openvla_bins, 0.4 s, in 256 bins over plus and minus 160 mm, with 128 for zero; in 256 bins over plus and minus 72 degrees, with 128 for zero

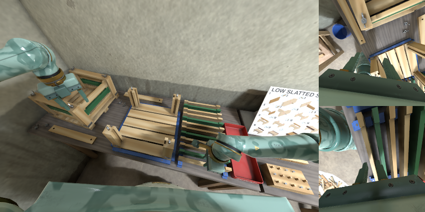R 220 261 499, 0 64 77, 22 -75 62, 24. L -362 -13 466, 0 64 77, 79 -48 39, 66. Base. Camera 1433, 0 -64 -77

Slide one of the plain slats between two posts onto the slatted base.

128 147 151 128 128 128 55 128 128 128 128 128 128 153 128 128 128
